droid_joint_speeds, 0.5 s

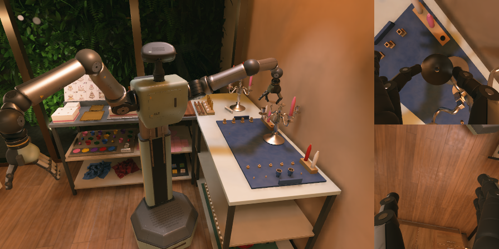R joints 149 17 122 83 40 61 68, 439 -630 361, 0 0 -100, 0 100 0, 126, tips 0 -75 145, 23 74 147, 0 74 147, -23 74 147. L joints 131 46 80 69 64 32 -14, 140 858 278, -13 20 -97, 91 42 -3, 50, tips 0 35 145, 23 -91 138, 0 -32 147, -23 -91 138. Torso joints 777. Base. Camera 1221 -414 914, -78 40 -48, 45 89 1

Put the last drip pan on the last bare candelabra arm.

[0.00, 0.00, 0.00, 0.00, 0.00, 0.00, 0.00, 0.00, 0.000, 0.000, 0.000, 0.000, 0.000, 0.000, 0.000, 0.000, 0.000, 0.000, 0.000, 0.000, -0.08, 0.02, 0.07, 0.03, -0.04, -0.06, -0.02, 0.72, 0.000, 0.000, 0.000, 0.000, 0.000, 0.000, 0.000, 0.000, 0.000, 0.000, 0.000, 0.000, 0.000, 0.000, 0.000, 0.000]
